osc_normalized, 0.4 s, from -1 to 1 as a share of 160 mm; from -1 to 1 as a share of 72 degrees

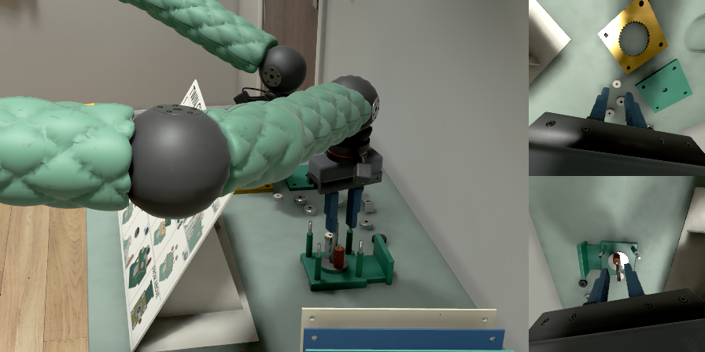R 880 182 114, 0 0 -100, -94 -35 0, 27. L 806 461 64, 0 0 -100, 71 71 1, 28. Camera 646 -1041 845, 8 88 -46, 100 -7 2

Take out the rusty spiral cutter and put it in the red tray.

[0.002, 0.001, -0.275, 0.000, 0.000, 0.000, 0.51, 0.003, 0.000, -0.002, 0.000, 0.000, 0.000, 0.49]
